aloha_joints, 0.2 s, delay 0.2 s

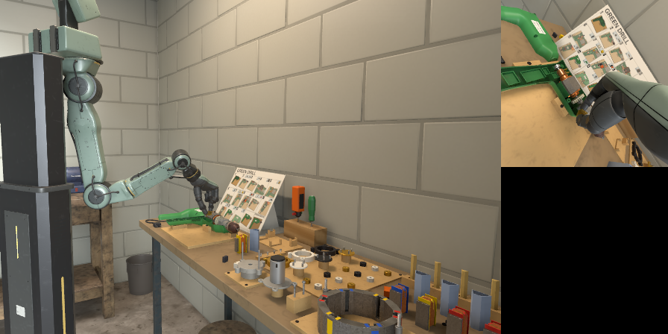R joints 53 1 119 19 -85 -43, 420 -333 111, 0 -18 -98, 99 -17 3, 3, tips 20 41 148, 21 72 149, 8 54 76, -14 52 67. Torso joints 755. Base. Camera -816 -1155 431, 89 44 -9, 45 -89 1
[0.932, 0.020, 2.075, 0.338, -1.475, -0.747, 0.02, 0.020, 0.041, 0.148, 0.021, 0.072, 0.149, 0.008, 0.054, 0.076, -0.014, 0.052, 0.067, 0.755, 0.000, 0.000, 0.000]

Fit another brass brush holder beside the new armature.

[0.920, 0.080, 2.018, 0.495, -1.580, -0.970, 0.00, 0.021, 0.050, 0.145, 0.023, 0.064, 0.147, 0.008, 0.054, 0.076, -0.014, 0.052, 0.067, 0.755, 0.000, 0.000, 0.000]
